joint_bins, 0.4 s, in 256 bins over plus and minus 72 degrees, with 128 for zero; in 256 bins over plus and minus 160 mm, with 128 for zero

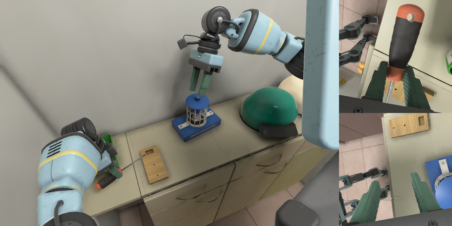R joints 122 13 -77 62 -63 96 -22, 530 -6 315, -16 41 -90, 96 -14 -24, 46. L joints 119 40 -112 63 120 -90 103, 554 328 101, -25 -19 -95, 97 -12 -23, 25. Torso joints 469. Base. Camera 176 323 690, 61 -37 -71, -57 -82 -6

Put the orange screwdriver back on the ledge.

128 128 128 128 128 128 128 106 123 126 121 122 119 133 164 0 128 128 128 128
